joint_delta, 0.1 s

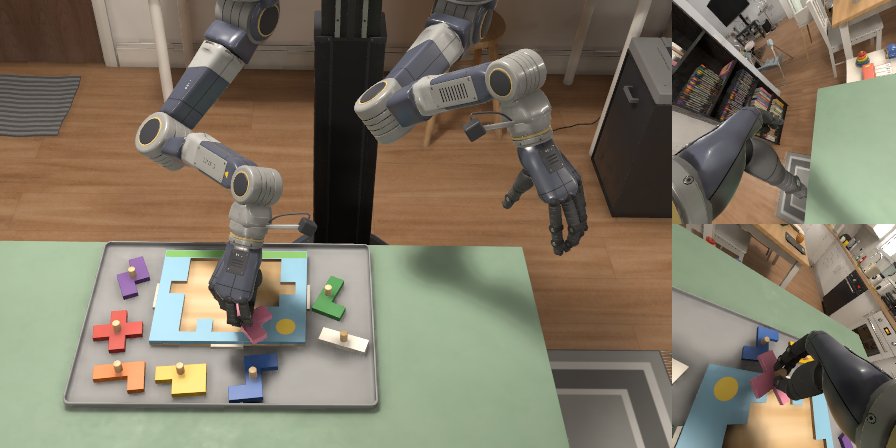R joints 36 54 -70 85 21 -82 56, 574 -193 882, 1 0 -100, 95 -32 1, 6, tips 15 35 125, 24 55 126, 6 55 125, -10 42 56, -22 42 51. L joints -29 83 49 79 -69 -92 -5, 573 271 1119, 0 -1 -100, -82 -57 0, 96, tips 15 12 123, 21 -106 124, 4 -106 125, -13 -107 122, -28 -104 102. Torso joints 557. Base. Camera 1437 -70 1990, -70 2 -71, 1 100 3

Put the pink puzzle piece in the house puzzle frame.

R540478503536448410592494t501510497i499494498m500496498r500500500l501499500 L500499500500500501500500 B500500500
